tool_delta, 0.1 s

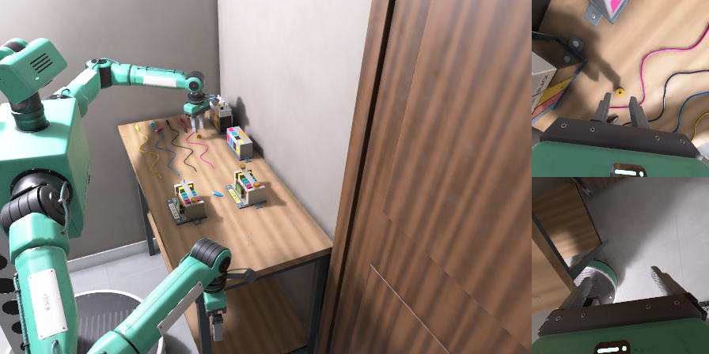R -103 929 716, 0 100 0, 26 0 -97, 110. L -260 909 1670, 0 100 1, -57 1 -82, 34. Base. Camera 961, 2 57 82, 100 -3 0

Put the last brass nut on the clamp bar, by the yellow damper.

R500500500 L499499524 B500500500
